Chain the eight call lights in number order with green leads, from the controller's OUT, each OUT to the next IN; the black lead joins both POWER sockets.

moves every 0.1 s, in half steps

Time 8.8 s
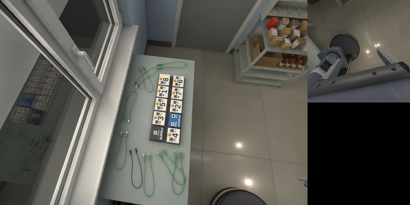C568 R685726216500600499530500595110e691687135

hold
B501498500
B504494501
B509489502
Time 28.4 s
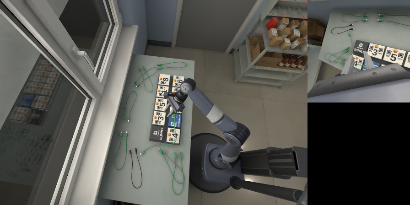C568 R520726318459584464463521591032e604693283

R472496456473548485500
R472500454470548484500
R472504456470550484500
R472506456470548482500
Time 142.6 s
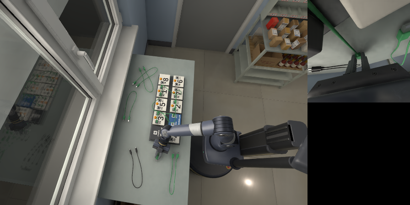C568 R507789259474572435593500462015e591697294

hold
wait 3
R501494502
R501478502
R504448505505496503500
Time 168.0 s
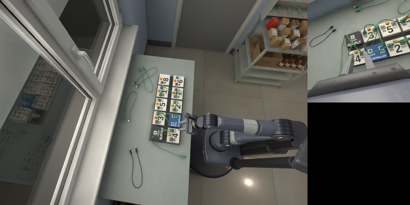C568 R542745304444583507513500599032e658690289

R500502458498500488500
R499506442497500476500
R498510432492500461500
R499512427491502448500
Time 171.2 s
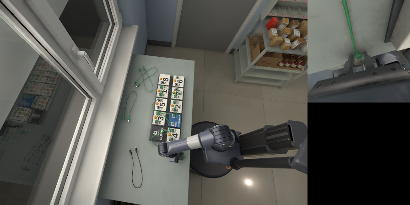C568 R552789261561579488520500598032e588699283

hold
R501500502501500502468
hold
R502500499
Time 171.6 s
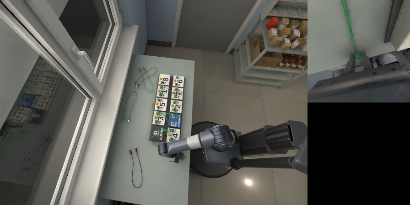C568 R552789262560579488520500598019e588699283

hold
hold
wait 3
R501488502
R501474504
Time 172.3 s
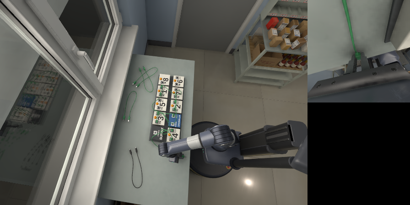C568 R552788261560579488520500598015e588699283

R498450509
R494428516501500502500
R486408531502500514500
R481400548504498526500
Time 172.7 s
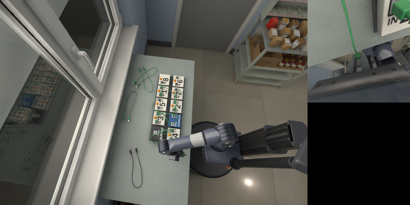C568 R550774265556582489520500598015e595695286

R474400566505498538500
R467412577508498548500
R460426589510498555500
R455440599512498559500
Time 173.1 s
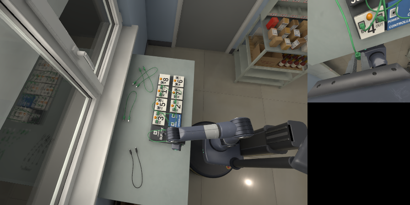C568 R543755281525597494518502598015e612689291

R451458607511498557500
R448470612512498559500
R447480614512498559500
R449488614511498557500
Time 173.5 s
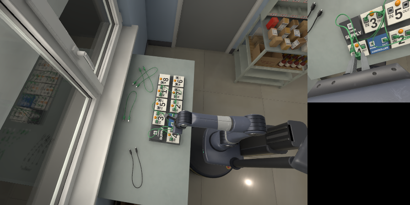C568 R532747304483599501516502599015e626687293

R445496615512498559500
R446500610511498557500
R451504607510498555500
R452510604510498553500
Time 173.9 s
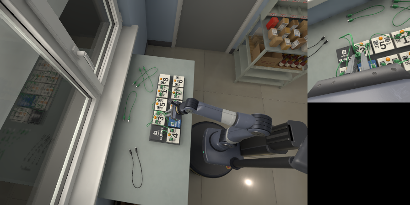C568 R521747328444583506513501599015e631686293

R456522597508500546500
R461536587507500536500
R469560570506502525500
R478582551503502516500
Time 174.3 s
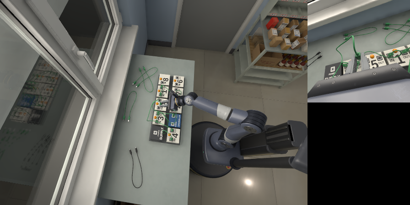C568 R512754346424564509512500599015e624687299

R488586529
R496580514
R499558504
R500532500
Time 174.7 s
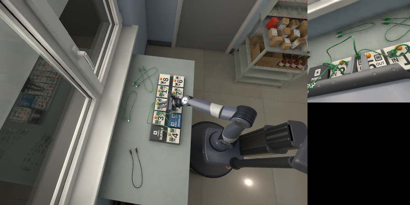C568 R510770350422562510513500599015e615689305

R502514499
hold
hold
hold
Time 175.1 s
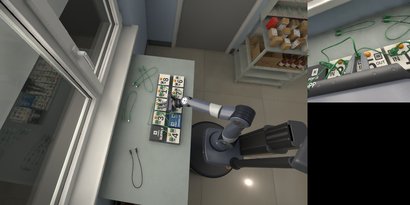C568 R510772350422562510513500599015e615689305

hold
hold
R499498498
hold
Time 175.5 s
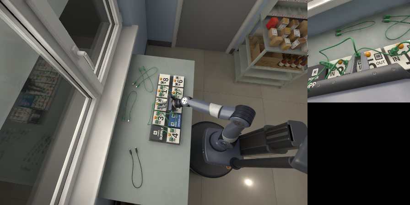C568 R510772350422562510513500599015e615689305

hold
hold
R500504500501500504500
R501510498
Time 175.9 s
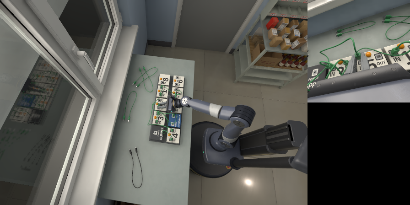C568 R510773350421561510513500599015e614689305

R502512499499500504500
R502512499499500504500
R500512500
R500514500
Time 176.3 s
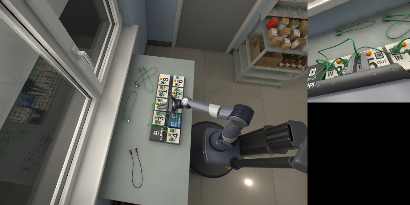C568 R510776350420559510513500599015e613690306

R502514499
R502514499
R500518500
R500520500
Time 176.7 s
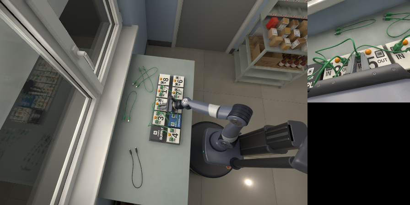C568 R510778350419558510513500599015e612690307

R500522500
R500526500
R500528500
R498530501
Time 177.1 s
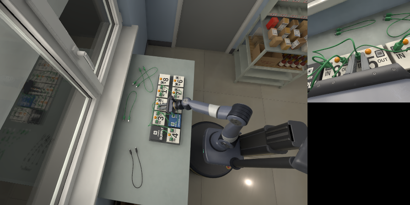C568 R510779350418557510513500599015e611690308

hold
hold
R500516500
R500508500
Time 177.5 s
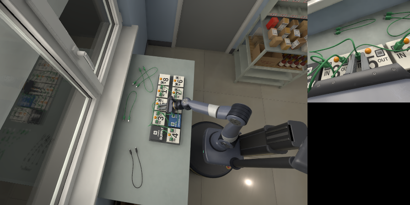C568 R510779350419557510513500599015e611691308

R500500500
R500494500
R500490500
R500488500
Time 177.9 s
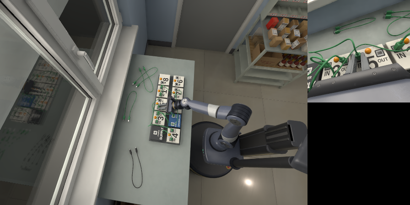C568 R510779350420560510513500599015e611691307

hold
hold
R500488500501500504500
R500494500
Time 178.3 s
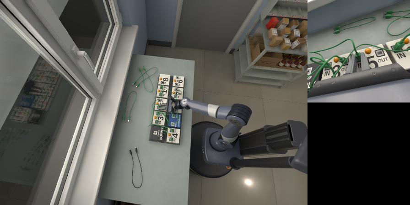C568 R510779350421560510513500599015e611691307

R500504500
R500510500
R500514500
R500516500
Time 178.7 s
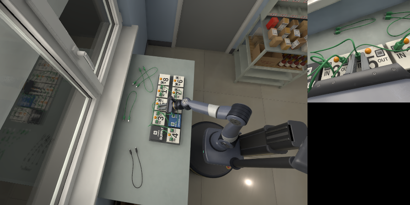C568 R510779350419558510513500599015e611691308

hold
R500514500
R500508500
R500504500499500498517
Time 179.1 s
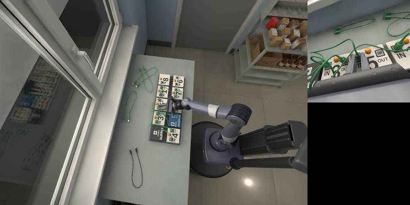C568 R510779350419558510513500599015e611691308

R500500500499500498500
hold
hold
R508496498
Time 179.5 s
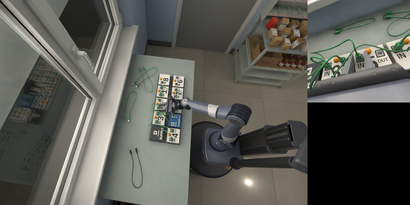C568 R510779350420559510513500599032e611691308

R516488497
R530470497
R548450494
R560426492
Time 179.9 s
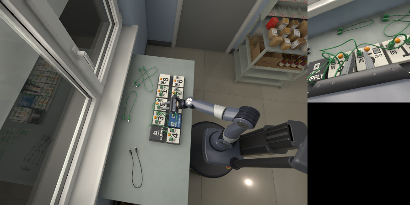C568 R518771349419558510513500599032e619688303

R560404492
R555396494
R540406494
R526424496
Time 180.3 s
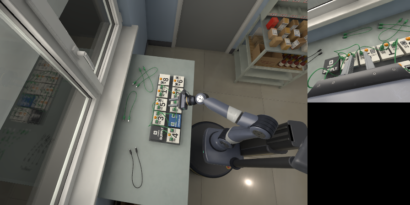C568 R529750347420559510513500599032e635686291

R514452498
R506474500
R502490501
hold
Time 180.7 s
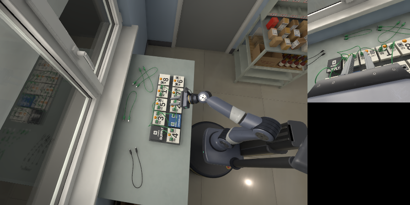C568 R530745347420559510513500599032e638687288

R500500500
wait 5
B500497500
B500489500
B500476500
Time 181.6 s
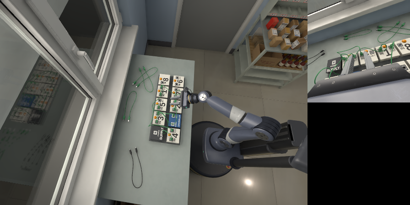C568 R530745349420559510513500599032e639687290

B501464500
B501454500
R499502504 B501447500
B500441500
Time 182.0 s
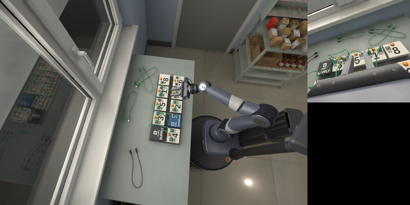C568 R532745368420559510513500599032e640687309

R501500502 B501436500
B501437500
B501439500
B500443500
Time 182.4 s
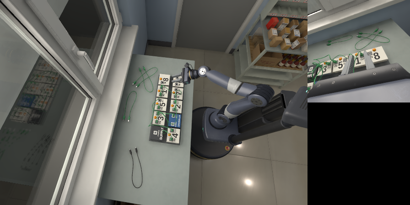C568 R536745395420559510513500599032e644687336

B500450500
B501458500
B501469500
B500481500
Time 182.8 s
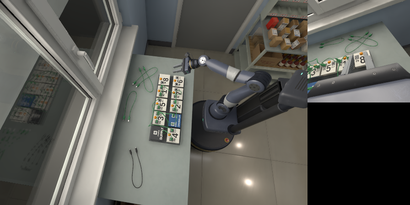C568 R538745414420559510513500599032e646687355

hold
hold
hold
hold
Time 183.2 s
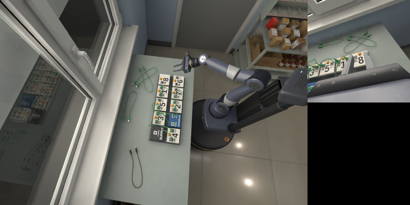C568 R538745415420559510513500599032e646687357

hold
R491500492500500500506
R482500480498502499500
R468500470495504497500
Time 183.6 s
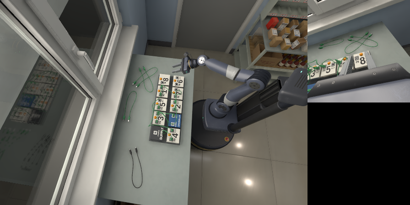C568 R535745413420559510514501599038e646687357

R459500460491506497500
R453502456484510494500
R453502454479514492500
R453502456474516491500
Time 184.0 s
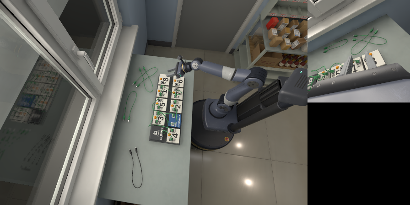C568 R525746403424565509523513597038e643686360

R456500457469520488500
R455502455462524486500
R452504452458526486500
R446504447454530485500
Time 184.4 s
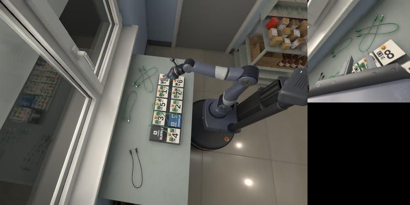C568 R515746393433574503542535584038e634687363

R444504446453532483500
R444504446452532481500
R444506446451532482500
R444508446451532483500
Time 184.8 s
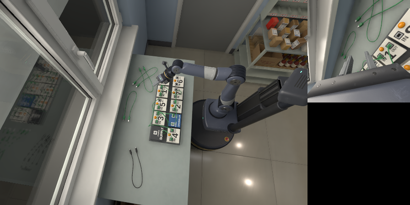C568 R502747381444582490566552555038e619690367

R444508446451532483500
R443508444451532482500
R443510444451530482500
R446512447451530483500
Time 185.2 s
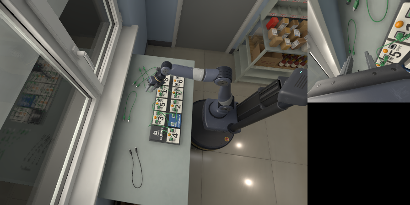C568 R490750369451583473582554517038e603695369

R446514447451532483500
R446516447451532483500
R446522447451532482500
R450526450452532481500
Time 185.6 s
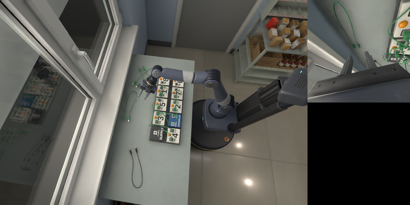C568 R478754357454577455589540478038e590703370

R450530450453532483500
R450536452451532483500
R452544452451532483500
R450560450456528484500
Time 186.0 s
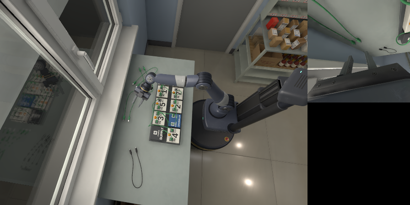C568 R467763346451565441583515447038e580712370

R449578449461526487500
R458580456474518491500
R471566467489508497500
R481550479
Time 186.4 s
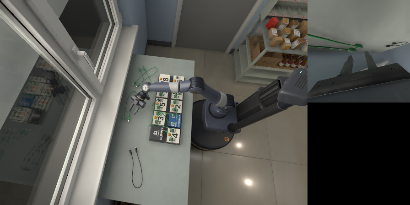C568 R458780337448558437577500436038e570722368

R490532488498500501500
R497512497
R500502500
hold
hold
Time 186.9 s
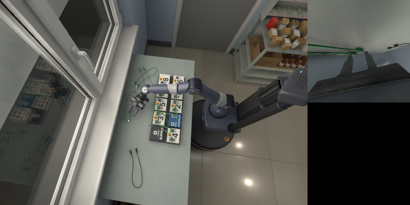C568 R457783336448557437577500437038e568725367

hold
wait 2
R504496501
hold
hold
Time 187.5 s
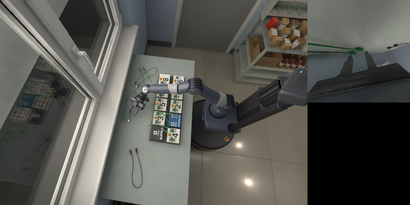C568 R457782336448557437577500437038e568724367

hold
R498500494
R494502487
R490506482
R487510479500502500500
